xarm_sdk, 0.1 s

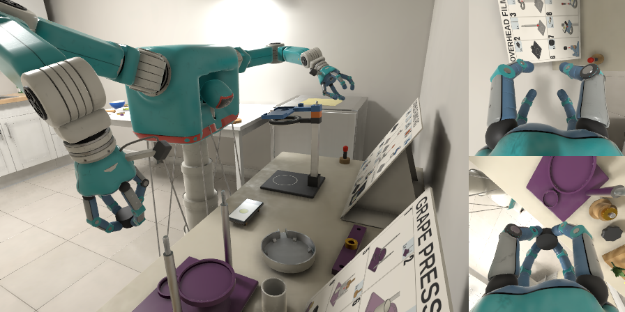R 246 -616 202, -2 26 -97, -22 -94 -25, 25, tips 0 -19 121, 19 0 121, 0 19 121, -19 0 121. L 513 266 273, 65 -48 -59, -76 -49 -43, 56, tips 0 34 123, 35 0 123, 0 -35 123, -35 0 123. Base. Camera 579 -917 441, -39 86 -34, 92 39 -6
right.set_servo_cartesian([246.3, -615.7, 201.6, -165.5, 4.5, -12.0])
right.set_gripper_position(167)
right.move_thumb(0.0, -18.7, 120.9)
right.move_index(18.9, 0.0, 121.0)
right.move_middle(0.0, 19.4, 120.9)
right.move_ring(-19.3, 0.0, 120.9)
left.set_servo_cartesian([513.5, 266.0, 272.7, -144.1, -42.9, -83.3])
left.set_gripper_position(376)
left.move_thumb(0.0, 34.2, 122.8)
left.move_index(34.9, 0.0, 122.9)
left.move_middle(0.0, -34.9, 122.9)
left.move_ring(-35.2, 0.0, 122.6)
base.move(0.0, 0.0, 0.0)

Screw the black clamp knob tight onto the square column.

right.set_servo_cartesian([254.3, -569.5, 228.6, -162.0, 4.5, -5.8])
right.set_gripper_position(68)
right.move_thumb(0.0, 8.0, 102.0)
right.move_index(-18.7, 0.0, 90.6)
right.move_middle(0.0, -18.1, 90.5)
right.move_ring(18.1, 0.0, 90.7)
left.set_servo_cartesian([513.6, 266.1, 272.6, -144.1, -42.9, -83.3])
left.move_thumb(0.0, 33.7, 122.8)
left.move_index(34.8, 0.0, 123.0)
left.move_middle(0.0, -34.7, 122.9)
left.move_ring(-35.1, 0.0, 122.7)
